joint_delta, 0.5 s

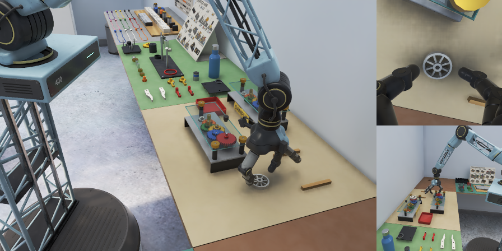R joints 9 55 5 95 -5 30 -46, 766 -55 38, 1 2 -100, 71 70 3, 66, tips 0 -46 172, 30 125 157, 0 44 175, -30 125 157. Torso joints 558. Base. Camera 670 -787 666, -14 83 -54, 99 17 0

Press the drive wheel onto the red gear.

R501508499502499483500499t500500500i500500500m500500500r500500500 B500500500
